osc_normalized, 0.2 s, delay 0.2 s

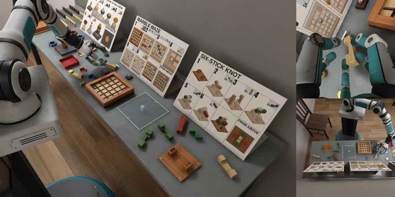R 471 534 74, 71 -29 -64, -60 24 -77, 45, tips 0 -30 146, 29 -10 147, 19 25 147, -18 24 147, -29 -9 146. Base. Camera 210 -630 862, 31 66 -69, 91 -42 0

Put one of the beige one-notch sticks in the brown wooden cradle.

[0.061, -0.028, 0.162, 0.000, 0.000, 0.000, 0.46, 0.000, 0.000, 0.000, 0.000, 0.000, 0.000, 0.000, 0.003, -0.007, 0.000, 0.000, 0.000, 0.000, 0.000, 0.000, 0.000, 0.000, 0.000]
